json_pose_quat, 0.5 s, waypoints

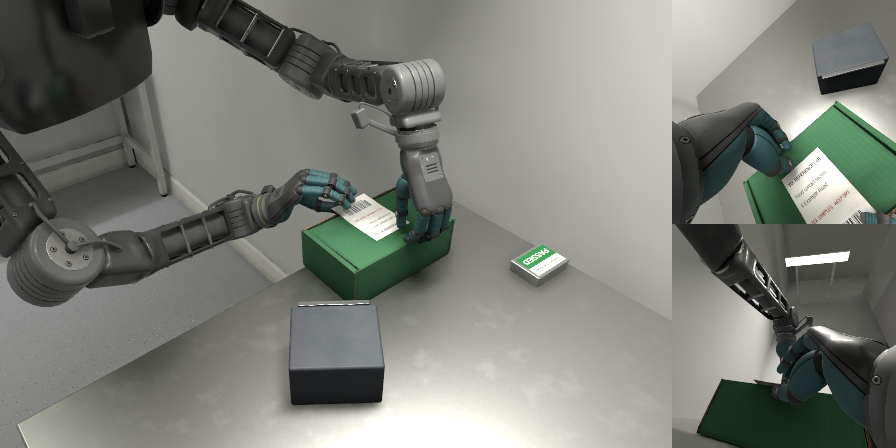R 519 99 86, 94 30 -15, 21 -16 96, 18, tips 15 28 124, 21 61 125, 4 61 125, -13 62 122. L 644 63 93, -25 12 -96, -81 52 28, 13, tips 15 -33 125, 21 -60 125, 4 -61 125, -12 -61 122. Camera 882 -613 630, -38 70 -60, 88 48 0
{"right": {"position": [0.519, 0.099, 0.086], "rotation": [0.322, 0.513, 0.560, 0.565], "gripper": 0.018, "thumb": [0.015, 0.028, 0.124], "index": [0.021, 0.061, 0.125], "middle": [0.004, 0.061, 0.125], "ring": [-0.013, 0.062, 0.122]}, "left": {"position": [0.644, 0.063, 0.093], "rotation": [0.082, 0.477, -0.867, -0.115], "gripper": 0.013, "thumb": [0.015, -0.033, 0.125], "index": [0.021, -0.060, 0.125], "middle": [0.004, -0.061, 0.125], "ring": [-0.012, -0.061, 0.122]}}

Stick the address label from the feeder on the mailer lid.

{"right": {"position": [0.507, 0.107, 0.041], "rotation": [0.326, 0.506, 0.585, 0.543], "gripper": 0.009, "thumb": [0.015, 0.032, 0.125], "middle": [0.004, 0.060, 0.125], "ring": [-0.012, 0.062, 0.121]}, "left": {"position": [0.642, 0.065, 0.088], "rotation": [0.084, 0.477, -0.867, -0.117], "gripper": 0.018, "index": [0.021, -0.067, 0.127], "middle": [0.004, -0.064, 0.127]}}
